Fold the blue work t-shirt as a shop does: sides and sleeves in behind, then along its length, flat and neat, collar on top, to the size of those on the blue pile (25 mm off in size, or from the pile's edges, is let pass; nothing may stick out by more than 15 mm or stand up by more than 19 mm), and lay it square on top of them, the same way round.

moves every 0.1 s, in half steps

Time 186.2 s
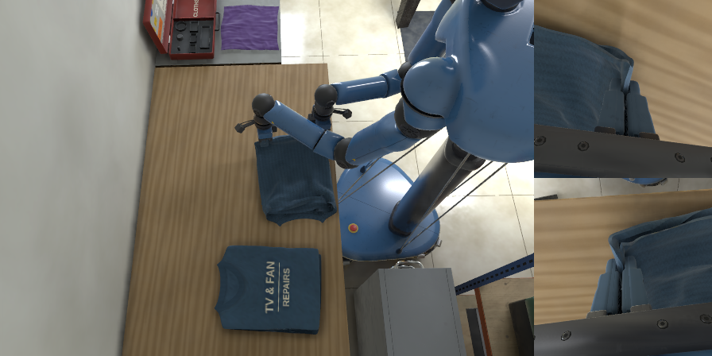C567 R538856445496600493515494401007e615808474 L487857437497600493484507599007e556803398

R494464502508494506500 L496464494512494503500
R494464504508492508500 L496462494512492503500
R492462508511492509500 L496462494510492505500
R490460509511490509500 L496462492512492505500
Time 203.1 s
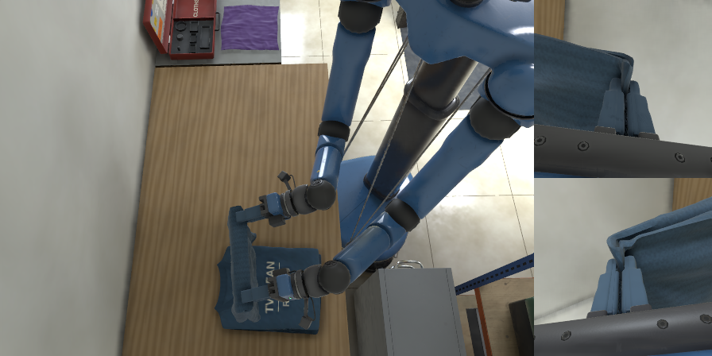C567 R473776337408536485536593504007e544795413 L478776286405528484472404498007e588792345

R452498497500508504500 L440498496500504504500
R454500496500506504500 L444500494497502504500
R454498496500506504500 L446500495497502504500
R454498498500506504500 L447498497500502504500
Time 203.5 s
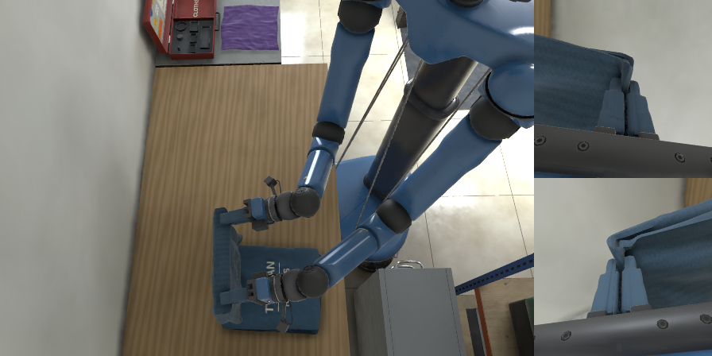C567 R461776336406533491533594501007e539792410 L463776285404525486475403499007e580785342

R456498497500506504500 L449498496500502504500
R461500497500504504500 L452498497499502503500
R462498499500504504500 L454498498499502503500
R464498500502504504500 L459498498500502504500
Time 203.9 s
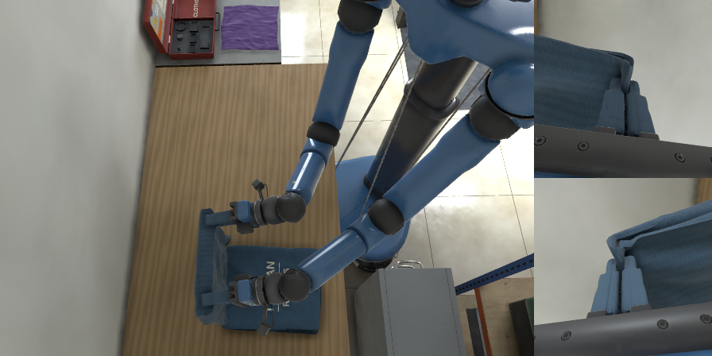C567 R452776336405530495530595500007e535789408 L452776284403523488477403500007e573778339

R468500498502504504500 L462500499
R472500498499504503500 L466500499501502502500
R473498500499502503500 L470498499499502503500
R478498500499502503500 L476498501
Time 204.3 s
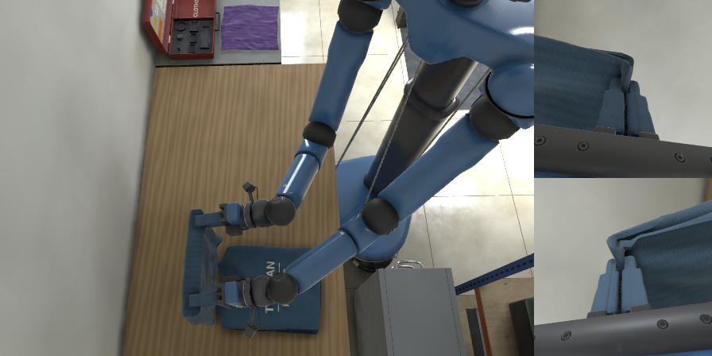C567 R445776335404529497529596500007e532787406 L445776284403521490479402501007e567771337

R483500502501502502500 L480498501
R487498502501502502500 L485498501
R491498500 L491498500501502502500
R497498499499500503500 L496498500
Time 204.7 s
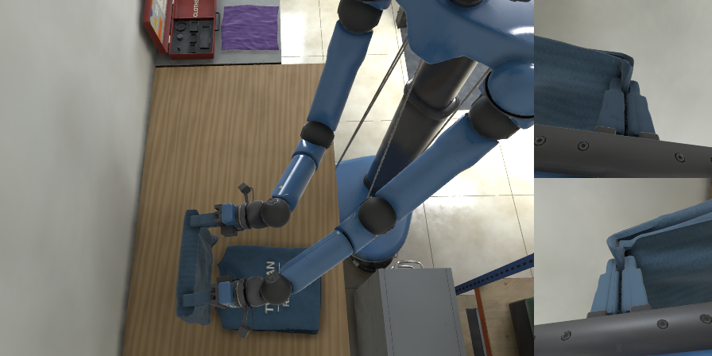C567 R442776335404528499528596499007e530785405 L441776284403521490479402500007e564766336

hold
hold
R501498502
hold
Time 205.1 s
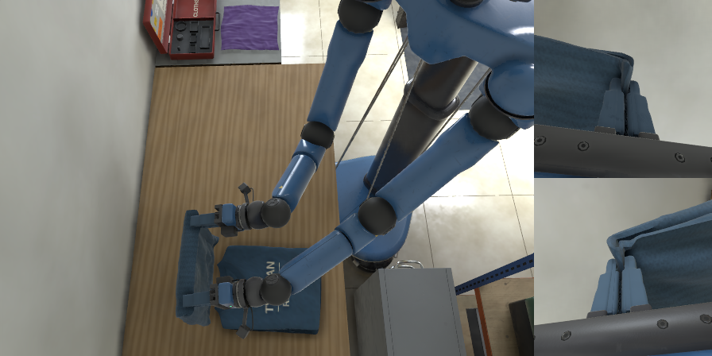C567 R443776335404527498527596499007e530785405 L441776284403521490479402500007e564766336

hold
R501498502 L503498501
hold
R503498501
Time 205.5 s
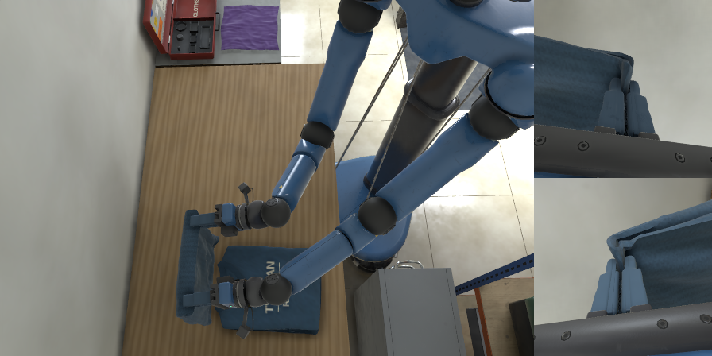C567 R442776335404528498528596499007e530785405 L441776284403521490479402500007e564766336

hold
hold
hold
hold
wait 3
